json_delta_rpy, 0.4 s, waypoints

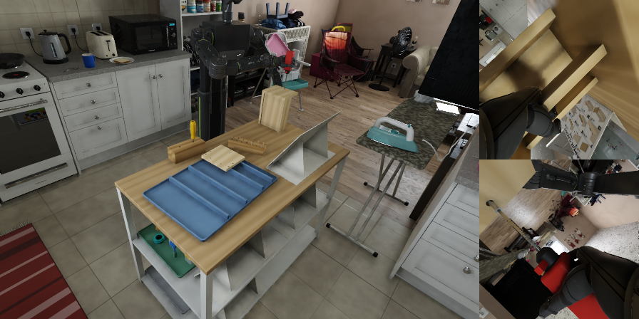R 462 225 1190, 72 69 -3, -69 71 -9, 30, tips 11 -1 106, 22 45 100, 4 38 100, -12 40 99, -25 49 90. L 499 206 914, 100 7 -6, -6 99 13, 0, tips 5 -42 98, 18 -36 55, 5 -36 55, -7 -31 53, -22 -87 86. Base. Camera 1633 -1054 1646, -64 51 -57, 58 81 7

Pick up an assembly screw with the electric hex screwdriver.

{"right": {"position": {"x": 2.1, "y": 0.6, "z": -6.8}, "rotation": {"roll": 0.0, "pitch": 0.1, "yaw": -1.0}, "grip": 0.19, "thumb": {"thumb_x": -1.1, "thumb_y": 24.2, "thumb_z": 2.2}, "index": {"index_x": -5.3, "index_y": -13.4, "index_z": -7.1}, "middle": {"middle_x": 0.8, "middle_y": -6.8, "middle_z": -5.1}, "ring": {"ring_x": 3.7, "ring_y": -8.5, "ring_z": -5.7}, "little": {"little_x": 4.3, "little_y": -7.2, "little_z": -3.2}}, "left": {"position": {"x": 0.1, "y": 1.8, "z": -2.0}, "rotation": {"roll": -0.1, "pitch": 0.1, "yaw": 3.9}, "thumb": {"thumb_x": 0.2, "thumb_y": -4.5, "thumb_z": -1.6}, "index": {"index_x": -1.9, "index_y": -0.1, "index_z": -6.8}, "middle": {"middle_x": 0.6, "middle_y": 0.2, "middle_z": -4.9}, "ring": {"ring_x": 0.5, "ring_y": -1.8, "ring_z": -9.1}, "little": {"little_x": 0.2, "little_y": -0.7, "little_z": -0.7}}, "base": {"forward": 0.0, "left": 0.1, "turn_left": 0.0}}
